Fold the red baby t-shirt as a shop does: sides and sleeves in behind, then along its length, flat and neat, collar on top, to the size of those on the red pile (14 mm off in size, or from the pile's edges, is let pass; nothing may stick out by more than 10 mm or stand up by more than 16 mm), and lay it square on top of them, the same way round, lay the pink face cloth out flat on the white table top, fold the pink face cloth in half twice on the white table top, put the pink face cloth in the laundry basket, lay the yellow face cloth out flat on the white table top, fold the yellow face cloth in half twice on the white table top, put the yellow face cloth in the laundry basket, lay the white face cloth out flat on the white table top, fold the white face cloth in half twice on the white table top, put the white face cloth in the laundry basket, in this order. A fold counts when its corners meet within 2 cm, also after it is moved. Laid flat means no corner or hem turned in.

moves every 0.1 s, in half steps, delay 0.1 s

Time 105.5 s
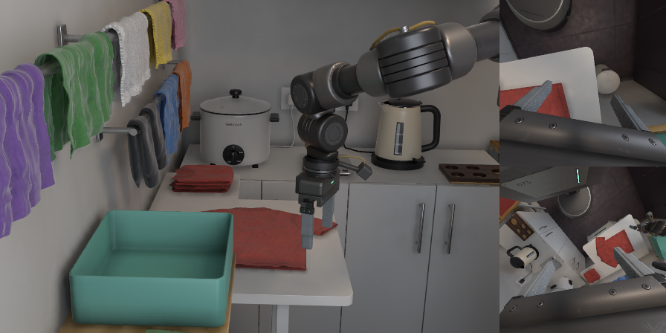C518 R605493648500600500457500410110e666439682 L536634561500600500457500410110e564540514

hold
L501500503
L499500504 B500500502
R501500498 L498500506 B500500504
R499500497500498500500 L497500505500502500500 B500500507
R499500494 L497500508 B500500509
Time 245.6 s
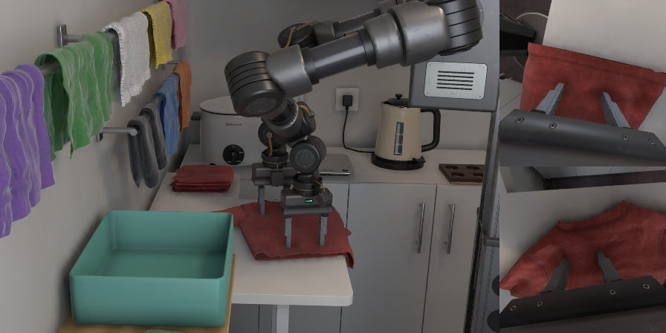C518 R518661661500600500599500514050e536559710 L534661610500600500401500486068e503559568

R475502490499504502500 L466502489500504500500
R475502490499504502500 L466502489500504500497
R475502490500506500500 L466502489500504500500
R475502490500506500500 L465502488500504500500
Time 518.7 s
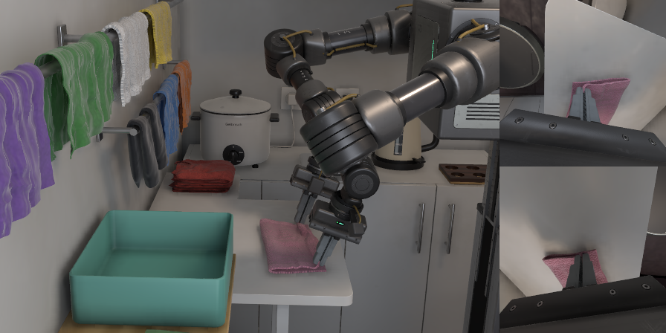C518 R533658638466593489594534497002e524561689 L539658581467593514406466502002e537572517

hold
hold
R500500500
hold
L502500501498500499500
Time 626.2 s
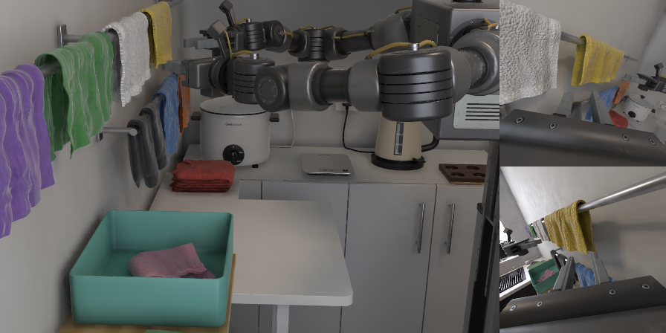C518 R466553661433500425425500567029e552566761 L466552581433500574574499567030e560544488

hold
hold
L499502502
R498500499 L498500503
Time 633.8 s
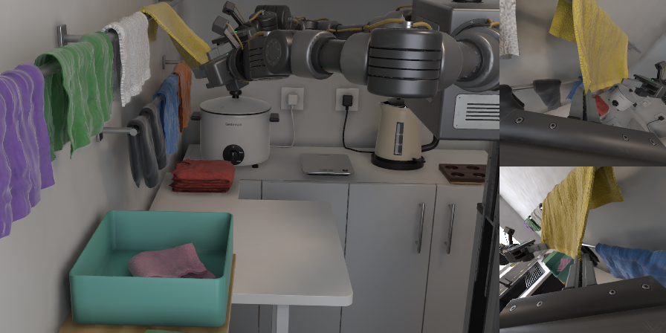C518 R479558645438524425431528567002e543559753 L477559594438525574569473567003e556536491

R569516492498498482500 L568514489500502483500
R563516493500498486500 L564516488500500486500
R560516491501500488500 L560516488499500487500
R558516489500500490500 L560514488500500490500
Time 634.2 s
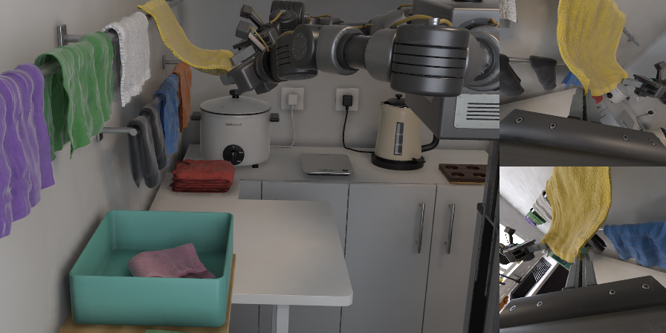C518 R492561644441530425434535566002e545557755 L490561591441532574566466567003e563535486

R561516489500500490500 L561514486500502490500
R561516489500500490500 L561516486500500490500
R561514489500500490500 L560516488501500488500
R558518489499500487500e492476497 L557518488499500487500
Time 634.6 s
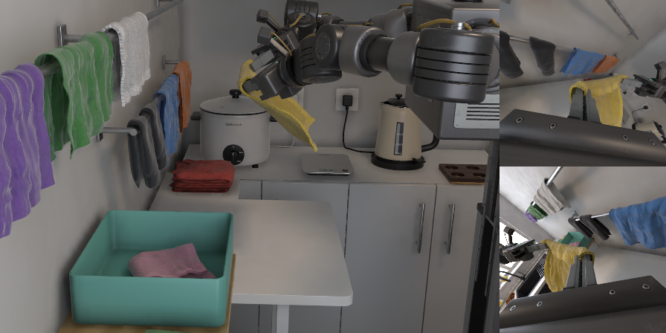C518 R504564642443534425436540566002e544555755 L502564589443536574563462568003e570536482

R542524488499500477500 L542522485500500478500
R524528483499500470500 L524530483499500470500
R514532480500500466500 L513534482498500464500
R508534481499500463500 L507534483498500464500
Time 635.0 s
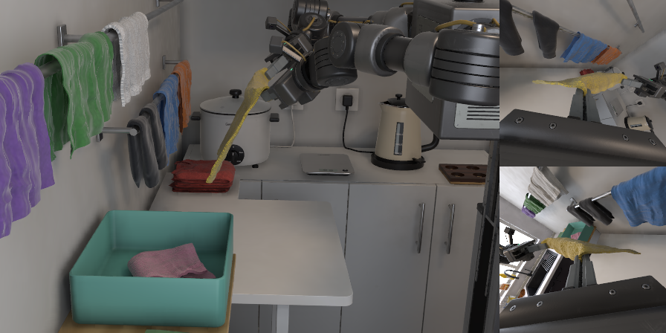C518 R511569639449541425443549566002e542550753 L510569586449544574557453568003e575536480

R494536484499500463500 L494536484499500463500e488486506
R479538488499500463500 L480536486499500463500
R470538491498500464500 L469536488499500463500
R469536493498500464500 L468536490498500464500
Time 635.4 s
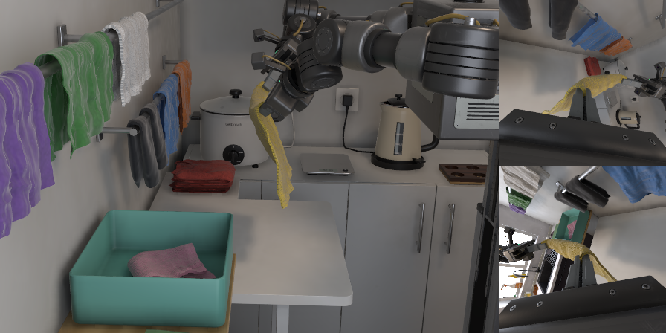C518 R510576636460552425457562566002e540550750 L508576583462556574544441568003e573534481

R477524494499500477500 L479524495499500477500
L492510497
hold
hold
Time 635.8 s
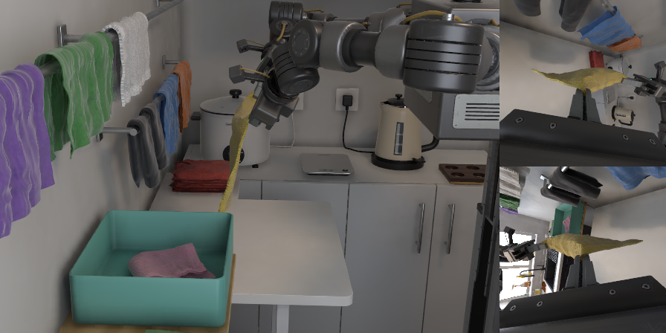C518 R506580635468557424466568565002e538552747 L504580582470561573536436568003e568533484

L502498501
hold
hold
R497502501 L496502502
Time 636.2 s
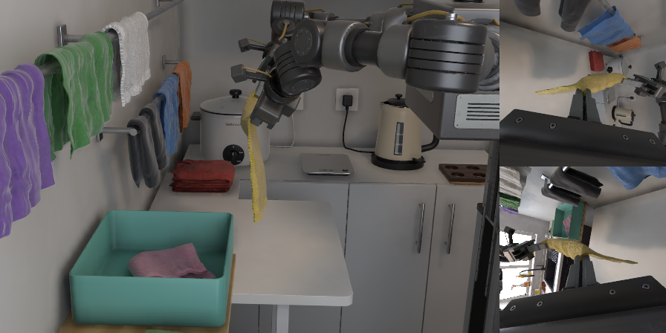C518 R506580635467556424465568565002e538551747 L504580582470561573536436568003e568533484

hold
R500500500 L499500502
hold
hold
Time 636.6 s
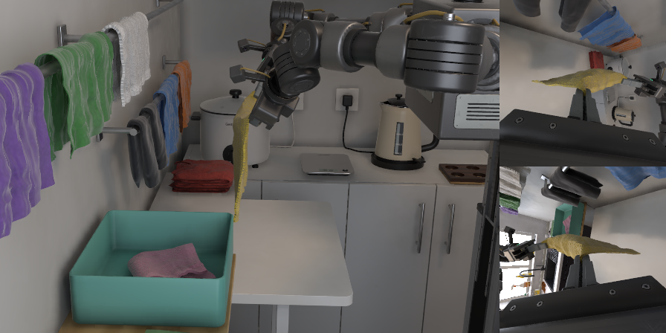C518 R506580635467556424465568565002e538552747 L504580582470561573536436568003e567533484

hold
hold
hold
hold
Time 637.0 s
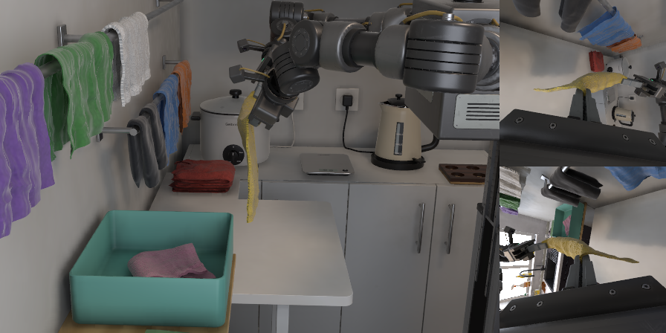C518 R506580635467556424465568565002e538552747 L504580582470561573536436568003e567533484

hold
hold
hold
hold
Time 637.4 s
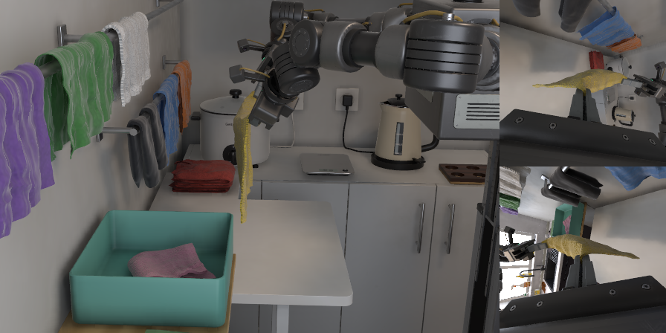C518 R506580635467556424465568565002e538552747 L504580582470561573536436568003e567533484

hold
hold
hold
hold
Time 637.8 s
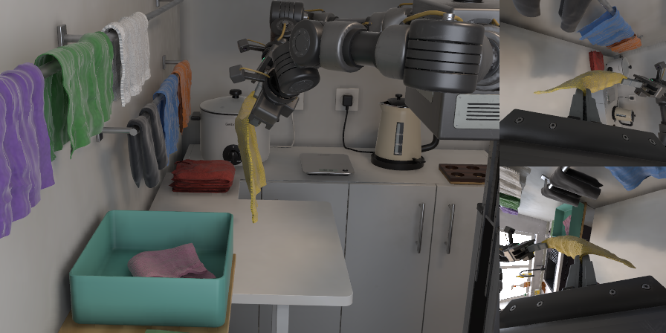C518 R506580635467556424465568565002e538552747 L504580582470561573536436568003e567533484

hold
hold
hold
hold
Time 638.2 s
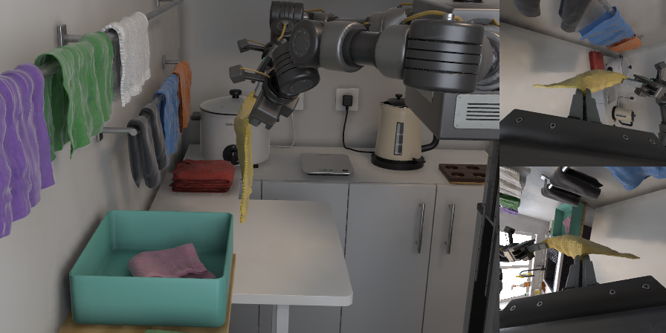C518 R506580635467556424465568565002e538552747 L504580582470561573536436568003e567533484

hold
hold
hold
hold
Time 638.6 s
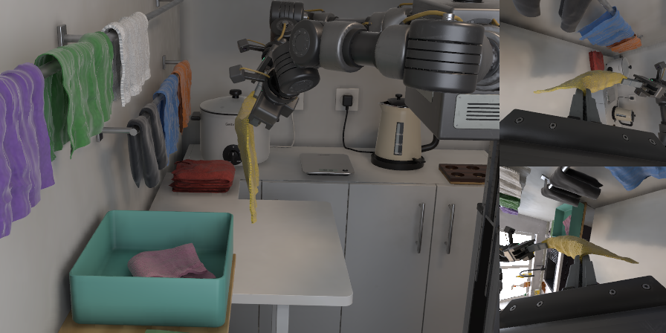C518 R506580635467556424465568565002e538552747 L504580582470561573536436568003e567533484

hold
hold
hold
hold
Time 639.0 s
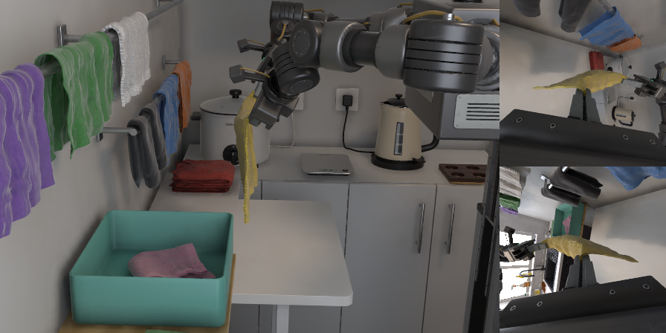C518 R506580635467556424465568565002e538552747 L504580582470561573536436568003e567533484

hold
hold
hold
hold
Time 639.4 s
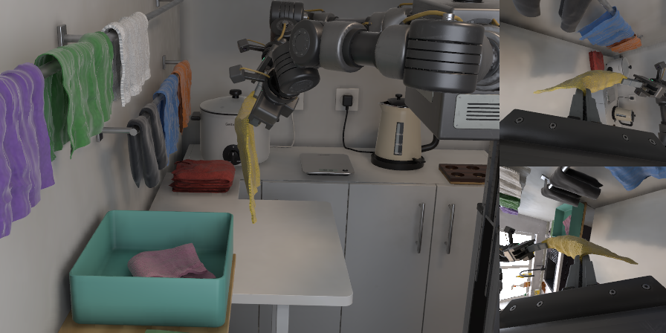C518 R506580635467556424465568565002e538552747 L504580582470561573536436568003e567533484

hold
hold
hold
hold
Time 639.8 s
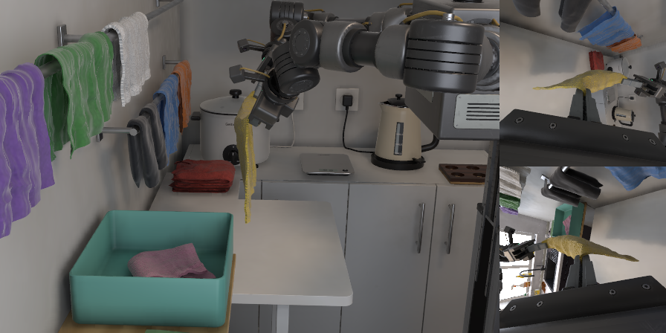C518 R506580635467556424465568565002e538552747 L504580582470561573536436568003e567533484

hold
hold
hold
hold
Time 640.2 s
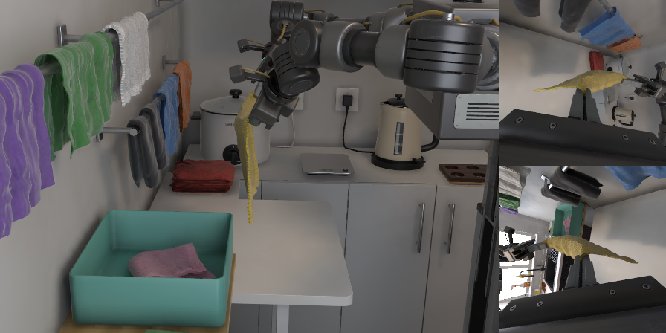C518 R506580635467556424465568565002e538552747 L504580582470561573536436568003e567533484

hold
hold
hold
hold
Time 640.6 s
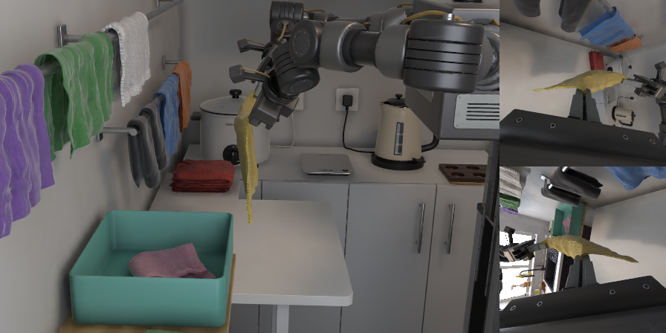C518 R506580635467556424465568565002e538552747 L504580582470561573536436568003e567533484

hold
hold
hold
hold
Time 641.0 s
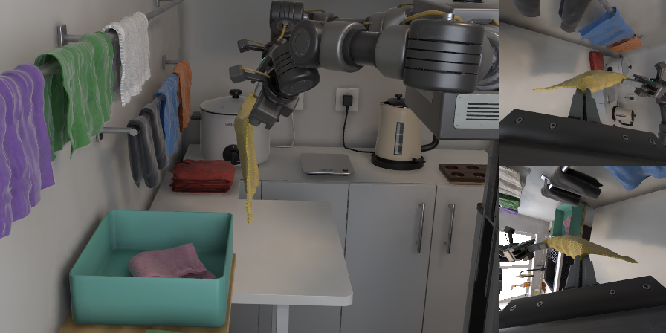C518 R506580635467556424465568565002e538552747 L504580582470561573536436568003e567533484

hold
R497502501 L498502499
R478516500 L480516498
R461530497 L461530497
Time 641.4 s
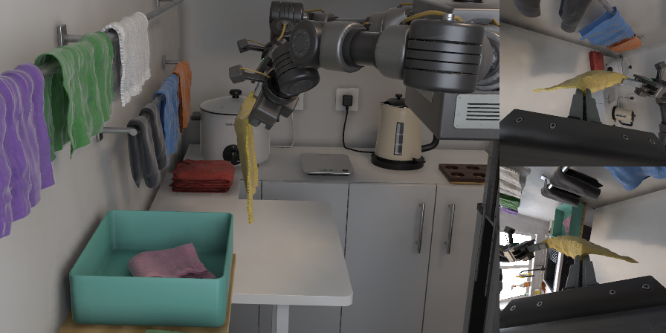C518 R505580635467556424465567565002e538552747 L504581582470561573536436568003e567533484

R446542497 L447540495
R442542496 L443544494501500498500
R445542496 L446542494
R447540495 L449540493e468512522
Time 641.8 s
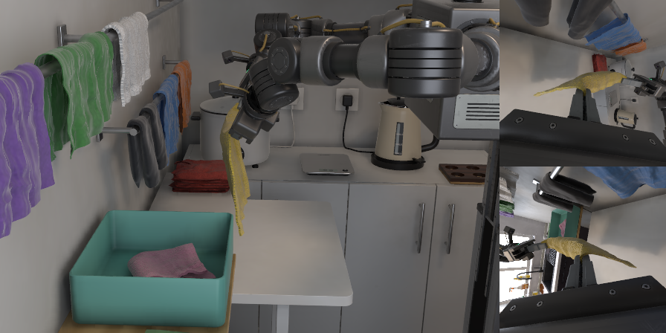C518 R495588634468557424465568565002e537557745 L494588581470561574536436568003e562536487

R449540496 L449540493502500501500e469510520
R451542497499502497500 L450544495
R465554498499502494500 L465554498501500496500
R487568501501500491500 L487566498500500493500
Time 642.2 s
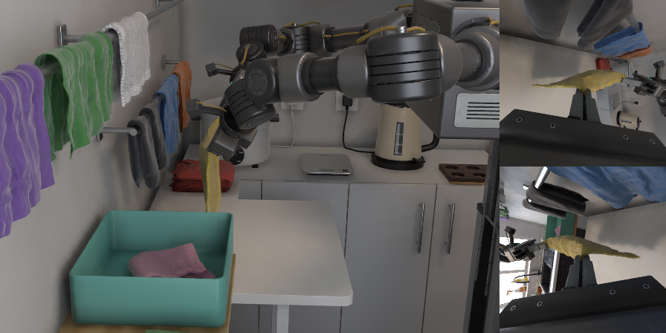C518 R485596633468557424466568565002e536562741 L484596580471560574536435567003e555538491

R517562500500500490500 L518562498500500490500
R540548499500500490500 L540548499500500490500
R554540499500502490500 L553538498500498490500
R556538500500500490500 L556538497500498490500
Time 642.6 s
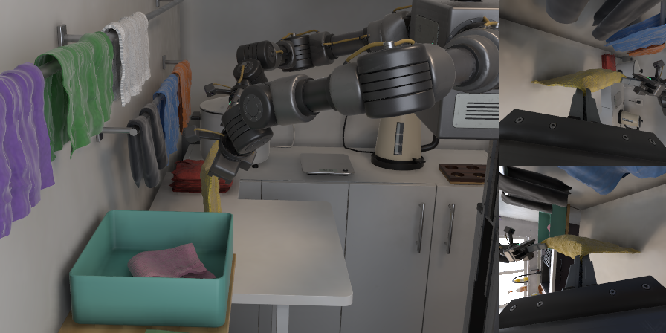C518 R489608633472559424471570565002e537568740 L487608580475562574532433567003e554543493

R554542499504502488500e509516508 L554542499498500489500
R552544499506502487500e505512503 L553544500496500488500
R553544498507502486500e503510499 L553544498495498487500
R554544499507502486500 L556542497495498487500
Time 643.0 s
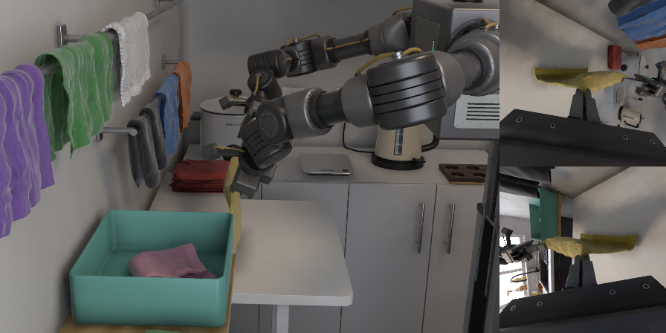C518 R499616632475563426477570567002e539572742 L498616579479565573527432569003e557547490

R557542498507502486500 L557542498495498487500
R557542498509502487500 L557544498495500487500
R554542499509502487500 L553544498495498487500e505508496
R553544498509504487500 L553544498495498487500e504506498
